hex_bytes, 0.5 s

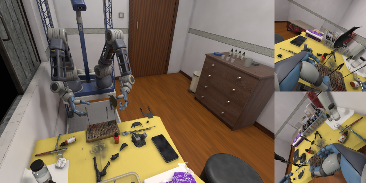R -263 525 652, 99 14 0, -8 56 -83, 38, tips 13 15 104, 18 64 105, 3 68 105, -11 67 102. L -103 542 699, -71 34 -62, -71 -25 66, 32, tips 13 -9 94, 13 -71 96, 5 -37 62, -8 -33 55. Camera 1393, 2 52 85, 100 -4 0

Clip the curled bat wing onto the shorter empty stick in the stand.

800800800800800800A077FF8287FA8007D67FB7FE7DE8018007E180173E6807138233AA977B1C8007E67DC7FF8307CD8008007F28007F87F0
